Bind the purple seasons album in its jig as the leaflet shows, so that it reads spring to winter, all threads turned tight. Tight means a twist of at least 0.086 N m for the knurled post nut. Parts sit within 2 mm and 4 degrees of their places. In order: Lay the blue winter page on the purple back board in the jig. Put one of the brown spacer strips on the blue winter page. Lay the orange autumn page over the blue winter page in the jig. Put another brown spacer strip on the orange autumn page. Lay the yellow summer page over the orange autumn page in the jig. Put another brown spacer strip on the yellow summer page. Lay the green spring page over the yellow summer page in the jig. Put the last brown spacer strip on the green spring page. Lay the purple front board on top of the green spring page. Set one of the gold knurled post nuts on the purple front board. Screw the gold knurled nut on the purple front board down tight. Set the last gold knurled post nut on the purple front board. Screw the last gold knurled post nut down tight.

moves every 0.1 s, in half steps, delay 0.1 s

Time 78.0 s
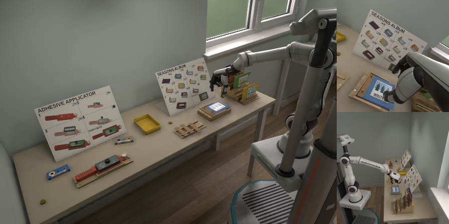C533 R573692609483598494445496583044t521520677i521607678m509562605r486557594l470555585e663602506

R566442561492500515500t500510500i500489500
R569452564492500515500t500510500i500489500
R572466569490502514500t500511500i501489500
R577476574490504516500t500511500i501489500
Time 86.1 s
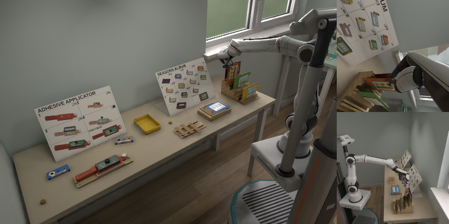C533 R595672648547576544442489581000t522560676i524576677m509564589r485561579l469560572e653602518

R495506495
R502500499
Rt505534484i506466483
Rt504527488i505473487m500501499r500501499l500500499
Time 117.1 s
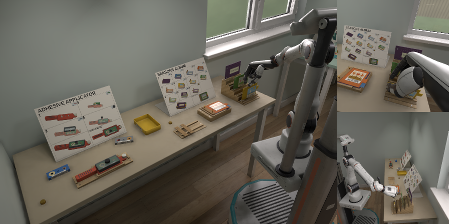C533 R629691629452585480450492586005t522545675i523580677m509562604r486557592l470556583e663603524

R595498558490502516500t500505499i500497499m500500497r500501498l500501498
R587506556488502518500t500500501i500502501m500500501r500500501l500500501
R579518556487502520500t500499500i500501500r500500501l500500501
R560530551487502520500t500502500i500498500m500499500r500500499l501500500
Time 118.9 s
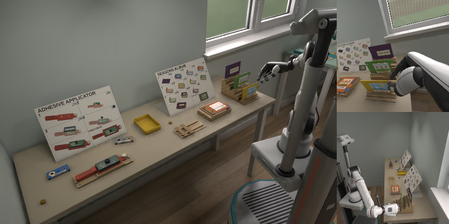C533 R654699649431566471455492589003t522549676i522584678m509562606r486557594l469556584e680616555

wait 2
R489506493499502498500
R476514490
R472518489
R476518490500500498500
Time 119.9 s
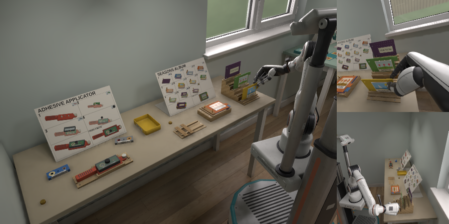C533 R647704646432567471455494589003t522549676i522584678m509562606r486557594l469556584e677615554

hold
Rt500502500i501497500
Rt500504500i501494500
Rt500504500
Rt500504500i501494500
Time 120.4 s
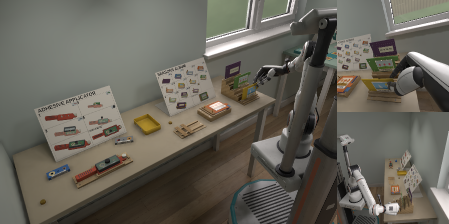C533 R647704646432567471456494589000t522552676i523580679m509562606r486557594l469556584e677615554

Rt500504500i501494500
hold
Rt500504499i500494498
Rt502517494i503482492m500500496r500500497l501500497
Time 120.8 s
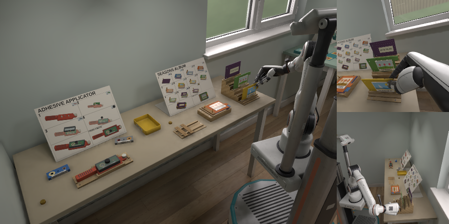C533 R647704646432567471456494589000t522554677i524576679m509562606r486557594l469556584e677615554

Rt503530488i505470486m500499495r500500496l501501496
Rt504535484i507465482r500500496
Rt504537482i507463480m500500495r500500496l501501496
R500498500500500500500m500500495r500500496
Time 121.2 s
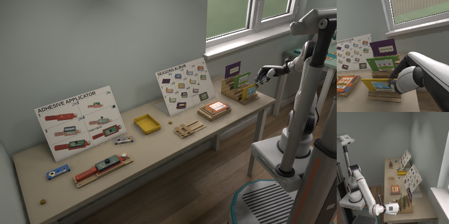C533 R647704646432567471456494589000t522557676i524574678m509561601r486557590l470557581e677615554

Rr500501496l501501497
Rt504535483i508462480m500500496r500501496l500501497
Rm500500496r500501496l500501497
R499496498
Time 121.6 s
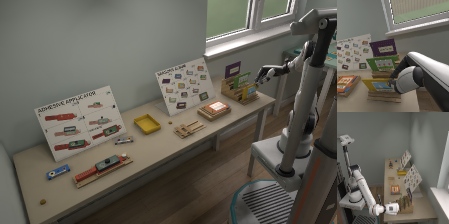C533 R647704646432567470456494589000t522557675i524574678m509562595r486558585l470558576e677615554

R493486496503500495500m500501496r500501496l500501497
R487474495507498489500t504532486i507466483
R481462491512496482500t504535483i508463480m500501497r499502498l500501498
R482458490516496475500m500501498r499502499
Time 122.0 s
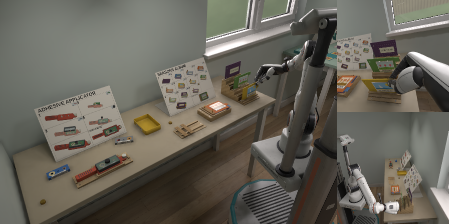C533 R645701646436572472454494589000t522557675i524574678m509563591r486559580l469559573e673611549

R491454494518498469500r499502499
R502454500518496467500r500502499
R507458504516496467500
R507462506516496467500
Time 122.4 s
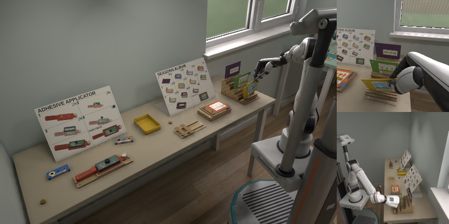C533 R645693646455587481451494587000t522557675i524573678m509564589r486561580l469559572e667606537

R498466500518498467500
R486470488520500468500
R469476474522500470500
R455480465522498470500
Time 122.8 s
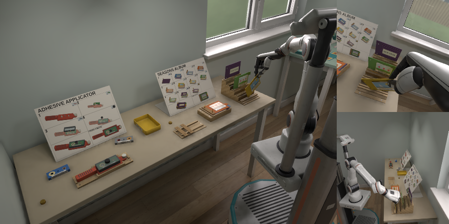C533 R645686646478597493449494586000t522557675i524573678m509564589r486561579l469559572e662603523

R450486461522498468500
R448490459522500468500
R448496459522500470500
R448500459522500470500
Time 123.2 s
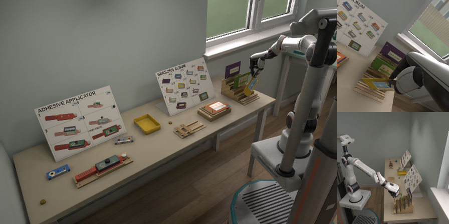C533 R635684639501600510447492584000t522557675i524573678m509564589r486561579l469559572e661602504

R453504464519500474500
R460506470516500477500
R465508473513500479500
R467510474513498480500
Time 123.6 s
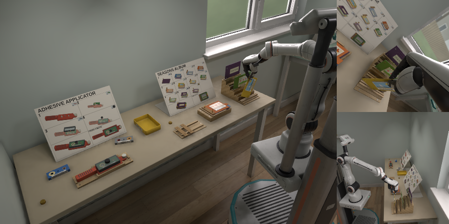C533 R626685632520595524445491583000t522557675i524573678m509564589r486561579l469559572e665603495

R471512477512498482500
R473514477512500482500
R471518477513500480500
R467522476513500479500
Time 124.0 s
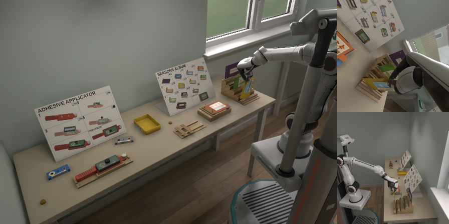C533 R620687628533588534443490582000t522557675i524573678m509564589r486561579l469559572e670604494

R467524476514500477500
R468526478516500477500
R472526479515500481500
R482516488509500488500
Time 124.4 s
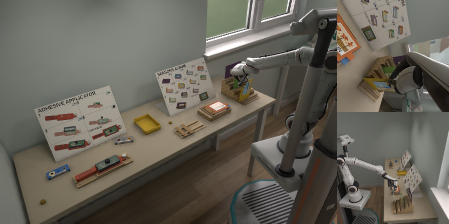C533 R613691623547577543442490581000t522557675i524573678m509564589r486561579l469559572e670603500

hold
R502500500
hold
hold
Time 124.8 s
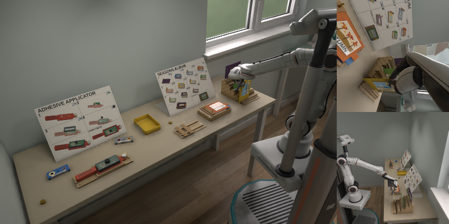C533 R612693622550574546442490581000t522557675i524573678m509564589r486561579l469559572e669602501

hold
hold
R504500501
hold
hold
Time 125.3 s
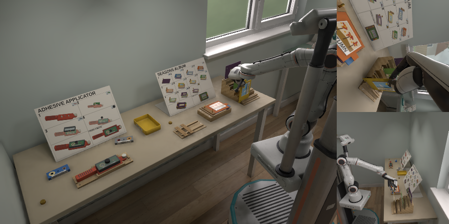C533 R612693622550574545442490581000t522557675i524573678m509564589r486561579l469559572e669602501

hold
Rt502519493i504480492
Rt500499500i500499500
Ri500501500
Rt499499500i499501500
Rt499499499i499502499
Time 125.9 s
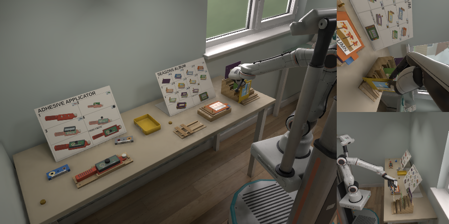C533 R612693622550574545442490581000t522554676i524576678m509564589r486561579l469559572e669602501

Rt500498499i499502499
Rt499493500i498509499m500499506r500497504l501497503
Rt499492501i498510500r500496505l501496505
Rt500495501i499507501m500499511r500497509l500499506
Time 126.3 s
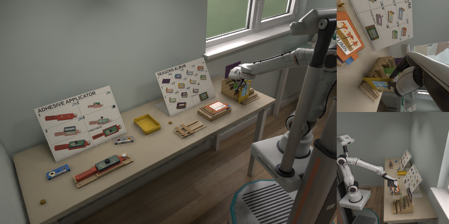C533 R612693622550574545442490581003t521548676i523583677m509563594r486558583l469557575e669602501

Rt500500501r500499506l500499504
R506498501497500503500m500502505
R511496507491498510500m500500503r500500503l501500502
R516494510486498517500m500500503r500500503l501500502
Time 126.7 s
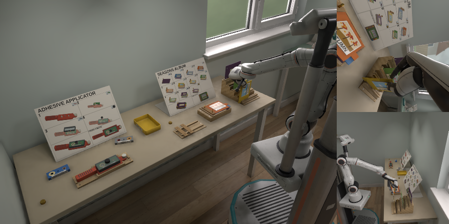C533 R613693623547577543441491580005t521548677i522585678m509563602r486557589l469556580e670603500

R522490511482500522500r500500503l501500502
R521488513481500526500m500500502r500500503l500500502
R520486513484500525500m500499502l500500503
R518490512484500523500
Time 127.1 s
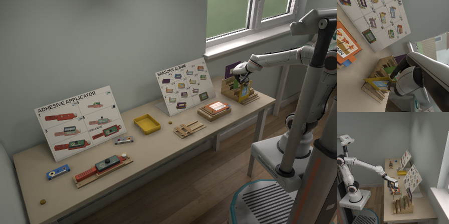C533 R617692625533589532443492582005t521548677i522585678m509562605r486557593l469556583e669603496

R518494512484502523500
R518496512484502523500
R518496512484500523500
R520496513484500523500
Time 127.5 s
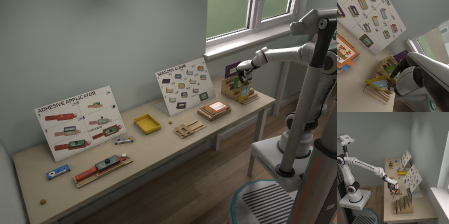C533 R619691627517596521445492583004t521548677i522585678m509562606r486557594l469556584e666603496

R520498513484500523500
R521498513481500526500
R523498516481500528500
R523498516481500528500
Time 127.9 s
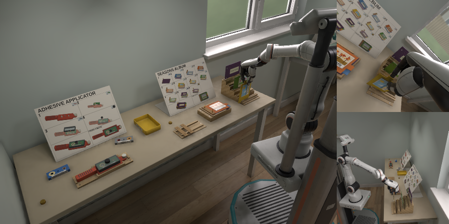C533 R623691630498600507446493584004t521548677i522585678m509562606r486557594l469556584e662602501

R521500515481500528500
R522504518481500526500
R523508516479502526500
R523508516479502528500
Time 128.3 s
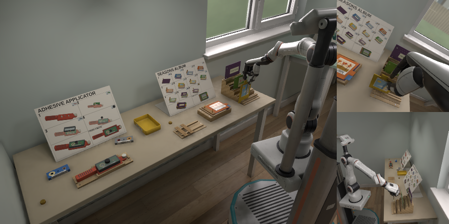C533 R627691632478597493448495585004t521548677i522585678m509562606r486557594l469556584e660602513

R521508513482500524500
R515506508490500516500
hold
R500498498
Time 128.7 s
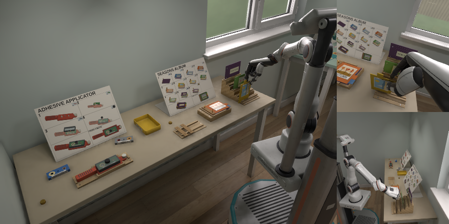C533 R629692634465593485449495586004t521548677i522585678m509562606r486557594l469556584e662602521

R500498498498500500500
hold
R500500500
hold
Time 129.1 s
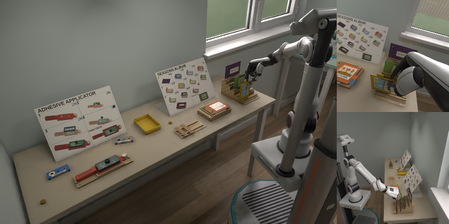C533 R629692634466592484449496586004t521548677i522585678m509562606r486557594l469556584e662602522

hold
R499506494502500500500
R496512489504502501500
R493514486506502501500
